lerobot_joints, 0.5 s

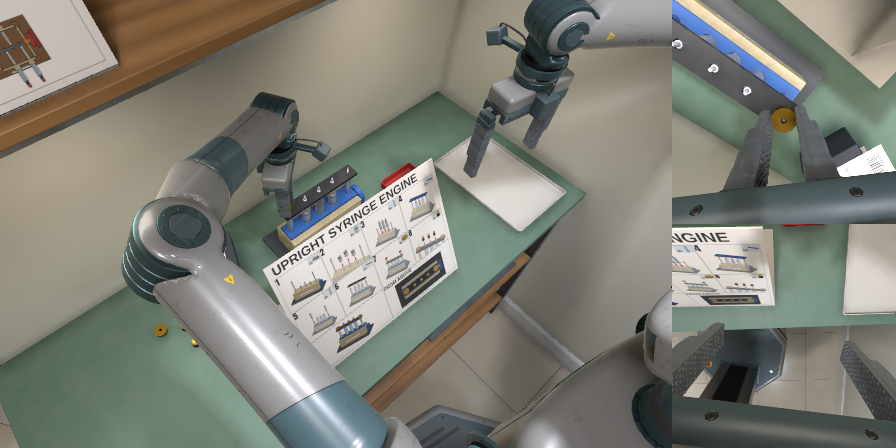R joints 122 44 -92 116 -61 97 -107, 482 -202 366, 0 0 -100, 0 -100 0, 128. L joints 110 21 -120 79 -67 73 104, 703 138 175, 0 0 -100, -82 57 0, 25. Torso joints 680. Base. Camera 138 333 977, 49 -27 -83, -49 -87 0
{"right_j1.pos": 121.5, "right_j2.pos": 43.6, "right_j3.pos": -92.4, "right_j4.pos": 115.7, "right_j5.pos": -61.1, "right_j6.pos": 97.3, "right_j7.pos": -106.6, "right_grip.pos": 100, "left_j1.pos": 110.2, "left_j2.pos": 20.8, "left_j3.pos": -119.8, "left_j4.pos": 78.6, "left_j5.pos": -66.6, "left_j6.pos": 73.0, "left_j7.pos": 104.4, "left_grip.pos": 20, "t1.pos": 679.9, "forward.pos": 0.0, "left.pos": 0.0, "turn_left.pos": 0.0}

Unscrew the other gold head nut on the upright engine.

{"right_j1.pos": 121.5, "right_j2.pos": 43.6, "right_j3.pos": -92.5, "right_j4.pos": 115.6, "right_j5.pos": -61.1, "right_j6.pos": 97.3, "right_j7.pos": -106.6, "right_grip.pos": 100, "left_j1.pos": 114.2, "left_j2.pos": 18.4, "left_j3.pos": -127.8, "left_j4.pos": 78.7, "left_j5.pos": -59.8, "left_j6.pos": 68.0, "left_j7.pos": 159.7, "left_grip.pos": 0, "t1.pos": 680.0, "forward.pos": 0.1, "left.pos": -0.2, "turn_left.pos": 0.0}
